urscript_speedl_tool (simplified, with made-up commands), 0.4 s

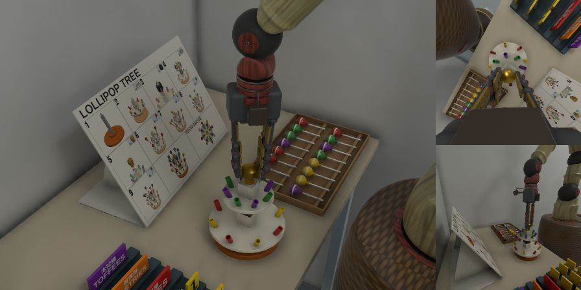R 63 600 747, -1 100 0, -99 -1 -12, 32. Base. Camera 788, 0 59 81, 100 0 0

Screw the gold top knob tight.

speedl(in_tool([0.000, -0.002, 0.000, 0.01, 0.01, 1.94]), a=5)
rq_move(201)
set_base([0.000, 0.000, 0.000])
